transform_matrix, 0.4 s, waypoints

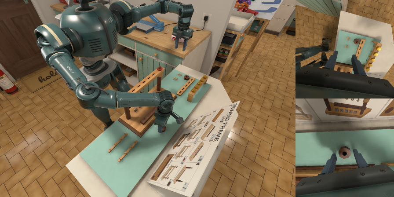R 558 -70 49, -1 0 -100, 18 -98 0, 53. L 376 369 242, 0 0 -100, 100 -1 0, 44. Base. Camera 762 -433 712, -43 52 -74, 78 62 -2
right matrix: 0.983 0.182 -0.005 0.558 0.182 -0.983 0.002 -0.070 -0.005 -0.003 -1.000 0.049; gripper: 0.053
left matrix: 0.007 1.000 0.001 0.376 1.000 -0.007 0.000 0.369 0.000 0.001 -1.000 0.242; gripper: 0.044
base: 0.000 0.000 0.000

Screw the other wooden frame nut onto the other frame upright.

right matrix: 0.983 0.183 -0.004 0.558 0.183 -0.983 0.004 -0.068 -0.003 -0.005 -1.000 0.033
left matrix: 0.007 1.000 0.001 0.376 1.000 -0.007 0.000 0.369 0.000 0.001 -1.000 0.241
